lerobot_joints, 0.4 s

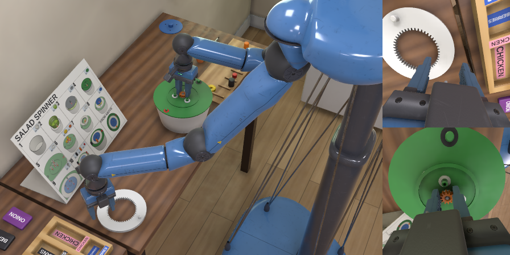R joints -25 20 86 0 -105 112, 510 -16 132, 0 0 -100, -100 -5 0, 26. L joints 36 30 56 0 -86 114, 509 521 57, 1 0 -100, 51 86 0, 56. Torso joints 832. Base. Camera -179 1187 1458, 32 -59 -74, -88 -48 0
{"right_j1.pos": -24.9, "right_j2.pos": 19.8, "right_j3.pos": 85.6, "right_j4.pos": 0.0, "right_j5.pos": -105.3, "right_j6.pos": 111.9, "right_grip.pos": 27, "left_j1.pos": 35.6, "left_j2.pos": 29.8, "left_j3.pos": 56.2, "left_j4.pos": 0.2, "left_j5.pos": -85.8, "left_j6.pos": 113.8, "left_grip.pos": 60, "t1.pos": 831.7, "forward.pos": 0.0, "left.pos": 0.0, "turn_left.pos": 0.0}

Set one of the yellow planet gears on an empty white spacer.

{"right_j1.pos": -23.0, "right_j2.pos": 19.2, "right_j3.pos": 94.0, "right_j4.pos": -0.1, "right_j5.pos": -112.3, "right_j6.pos": 101.3, "right_grip.pos": 55, "left_j1.pos": 35.5, "left_j2.pos": 29.7, "left_j3.pos": 56.5, "left_j4.pos": 0.2, "left_j5.pos": -85.9, "left_j6.pos": 113.8, "left_grip.pos": 60, "t1.pos": 831.7, "forward.pos": 0.0, "left.pos": 0.0, "turn_left.pos": 0.0}
